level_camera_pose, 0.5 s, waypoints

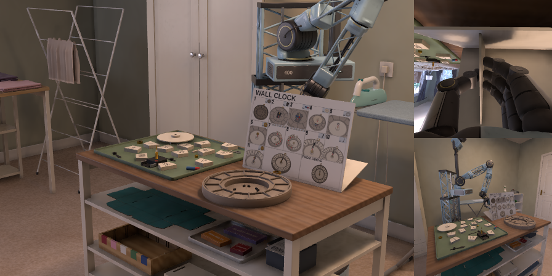R 266 598 2206, -60 55 -58, 69 0 -72, 0, tips 0 -13 175, 30 6 177, 0 8 178, -30 9 177. Base. Camera 708, 0 26 97, 100 0 0
R566650802440555442569500428000t500500500i500500500m500500500r500500500 B500500500

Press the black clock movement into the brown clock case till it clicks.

R569653803433543439568500426001t500525486i500488494m500486493r500484492
